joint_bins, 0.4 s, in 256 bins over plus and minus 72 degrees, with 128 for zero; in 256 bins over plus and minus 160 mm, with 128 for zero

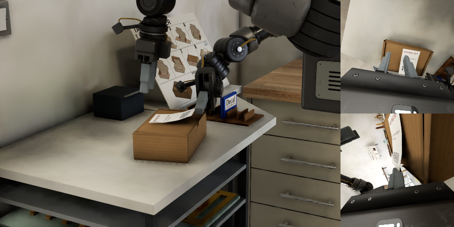R joints 79 36 -107 94 -13 42 -34, 478 -41 1006, -30 90 -32, 10 -30 -95, 0. L joints 114 6 -113 93 -70 15 12, 555 79 1084, 13 4 -99, 30 -96 0, 35. Torso joints 801. Camera -226 1183 1403, 52 -81 -28, -84 -54 -3

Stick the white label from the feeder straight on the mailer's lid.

126 129 130 133 130 120 130 0 117 117 124 112 132 124 126 82 128
